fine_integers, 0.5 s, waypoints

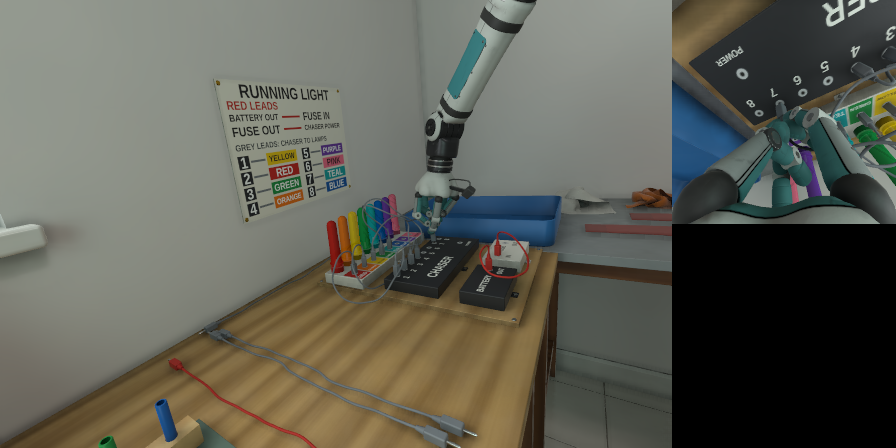R 598 -289 73, 17 2 -98, 98 13 17, 23, tips 0 30 93, 9 0 145, 10 -6 122, 7 -15 111, -9 0 146. Base. Camera 308 489 319, 59 -77 -24, -80 -58 -13
59808,-28893,7311,19844,22777,2002,2302,0,3044,9269,896,-25,14517,958,-599,12158,666,-1541,11076,-864,-26,14550,0,0,0

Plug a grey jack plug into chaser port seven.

59206,-28789,5908,19878,22802,1991,2389,0,2761,9999,-157,23,13941,619,-906,11648,1288,-1786,9961,105,-62,14062,0,-8,-1
